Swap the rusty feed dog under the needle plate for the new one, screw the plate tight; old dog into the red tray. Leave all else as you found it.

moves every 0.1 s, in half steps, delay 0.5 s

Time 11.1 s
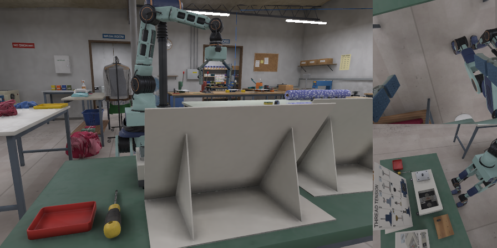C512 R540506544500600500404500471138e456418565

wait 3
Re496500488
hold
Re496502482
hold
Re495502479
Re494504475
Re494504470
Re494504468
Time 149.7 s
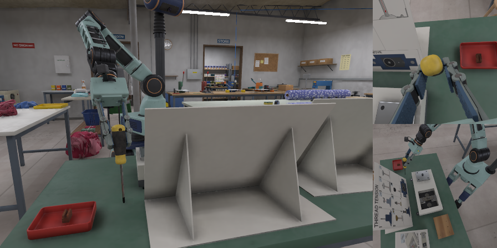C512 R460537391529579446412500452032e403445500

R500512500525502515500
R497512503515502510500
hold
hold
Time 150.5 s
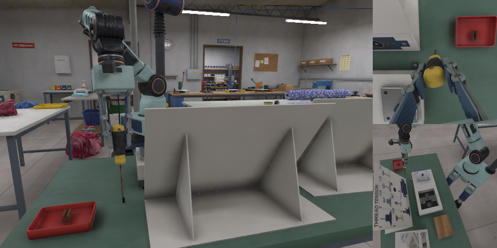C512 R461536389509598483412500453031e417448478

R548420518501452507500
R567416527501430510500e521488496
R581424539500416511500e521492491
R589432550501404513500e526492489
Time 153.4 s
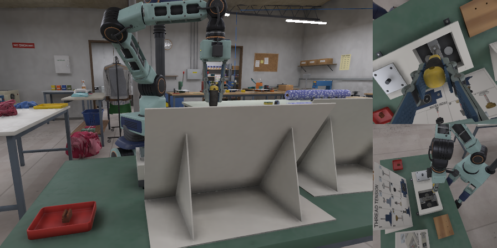C512 R527514449500600500600500508031e441453461

R501508499500620500500e514450544
R501508499500622500500e519448549
R501508499499622501500e523448553
R500508497499622501500
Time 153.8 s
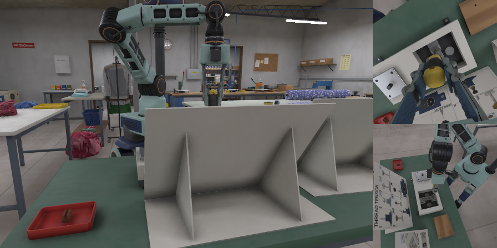C512 R527517449500600500599500484031e440449465

R500508497501622501500
R499506499501622501500e534456556
R499506499500620503500
R497506500500620503500e538466552
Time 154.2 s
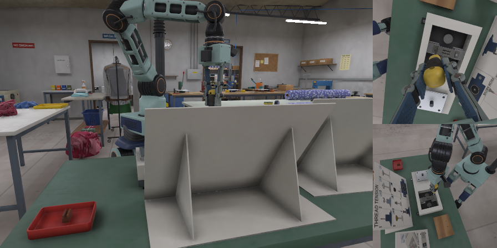C512 R527517449501600500560500420031e442441472

R497506500500622503500
R497506500500620503500e536478543
R499506501500620503500
R496506501500620503500e529486530
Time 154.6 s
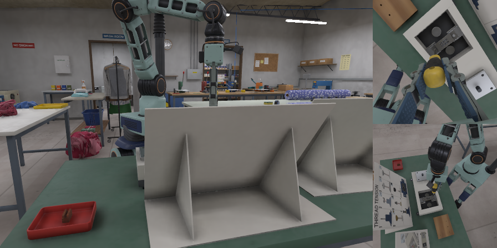C512 R527517448501600501474501403031e448431484

R496506501500622503500
R497506503501618501500
R497506503501618501500
R498506504501618501500e515496513
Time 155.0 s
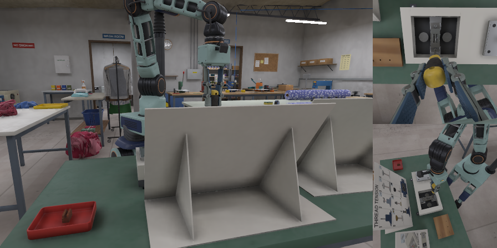C512 R527517448501600500405501470031e458423497

R498506504501622501500
R498506504501620501500
R500504503501614501500
R500496503501570501500
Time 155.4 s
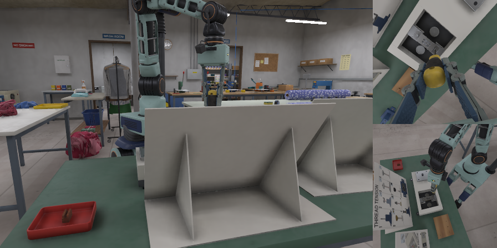C512 R527517448501600500412501547031e462421502

R499486501501518501500
R500486500500456500500e492500494
R501494499500406500500
R500500497500386500500
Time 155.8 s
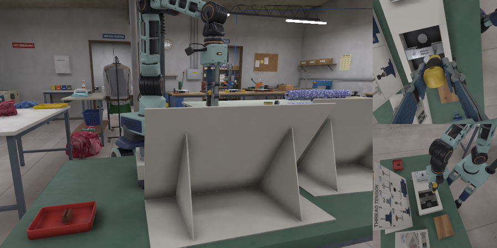C512 R526517448501600500481500598031e465420506

R501500499501380499500
R500500500501380501500e485506481
R501500499500382500500
R501502499500382500500e481508477
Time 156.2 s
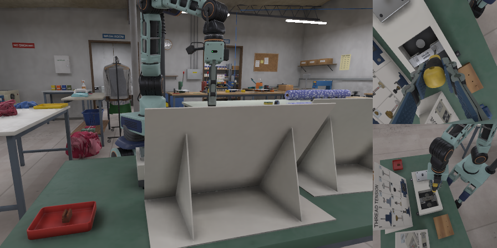C512 R526515448500600500497500600031e465420507

R503500500500382500500
R501500501501380501500e475512468
R501500501501380501500
R501502501501382499500e468518461
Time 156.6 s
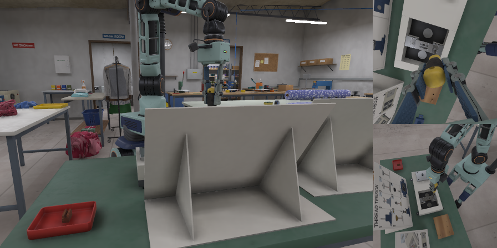C512 R526515448500600500421500561031e463421504

R501502501501382499500
R500500500500380500500e465528448
R501500501501382501500
R501500501501380501500
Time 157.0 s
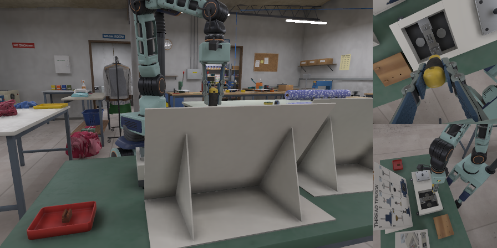C512 R527515448500600500403500477031e458423498

R501502501500382500500e467544443
R500502503501380499500
R499500501501380499500
R499500501500382500500
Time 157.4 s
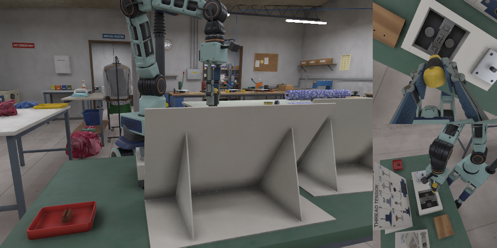C512 R527515448500600500457500410031e451427489

R499502501500382500500e484556446
R499502501501384501500
R499500499500392500500
R500500500500430500500
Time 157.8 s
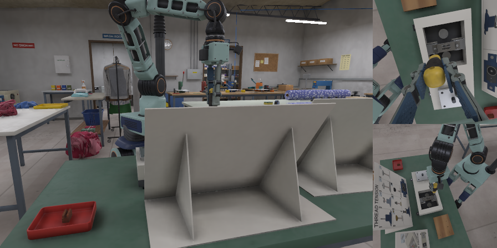C512 R527516449500600500544500410031e444437477

R499500501500476500500
hold
R500500500500500500500
hold
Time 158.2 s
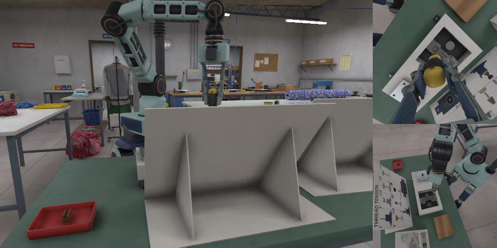C512 R527516449500600501599500488031e440450464

hold
R500508500e499508493
R501514501500508500500
R501512501500548500500
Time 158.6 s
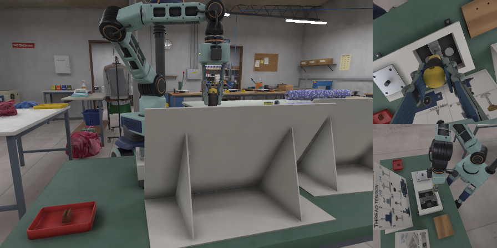C512 R526516449500600500600500508031e440452463

R503508500500594500500
R503506500500616500500e510448546
R501506499499620501500
R501506499499622501500
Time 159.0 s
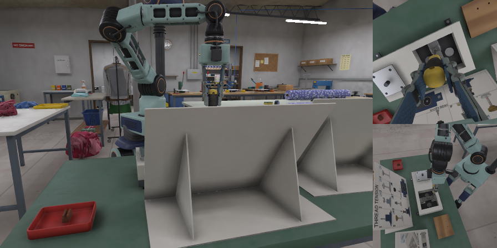C512 R527517449500600500600500508031e440452462

R501506499499620501500e524452552
R500506497499620501500
R500506497500620500500
R499508499499620501500e535458555
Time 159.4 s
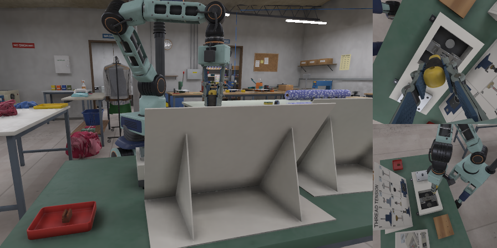C512 R527517449500600500575500434031e442442471

R499508499499622501500e538464552
R499506499500620503500e537470550
R497506497501622501500
R497506500499622501500
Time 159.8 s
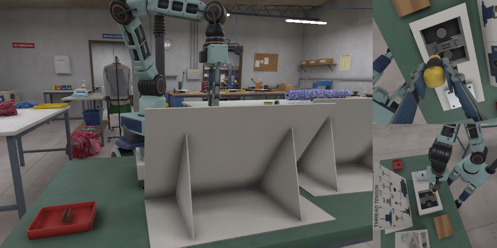C512 R527517448501600500497500400031e448432483

R496506501499620501500e532482536
R497506503500622503500
R497506500501620501500
R497506503501620501500e521494522
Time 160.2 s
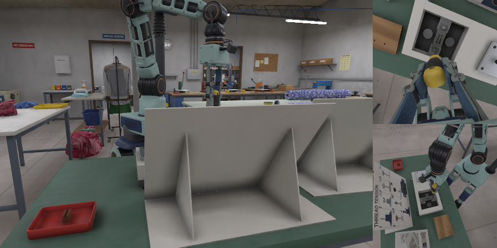C512 R527517448501600500427501432031e453426491

R497506503499620501500
R497506503499620501500
R497506503501620501500
R497506503500622500500e508498506
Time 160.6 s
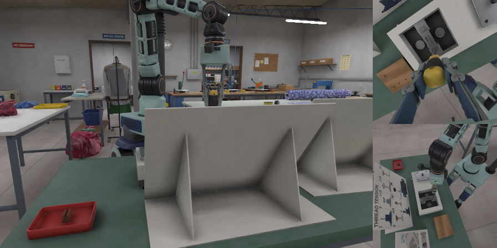C512 R527517448501600500401501515031e460422499

R498506504500614500500
R500496503500570500500
R500488500501518501500
R500488500501456501500
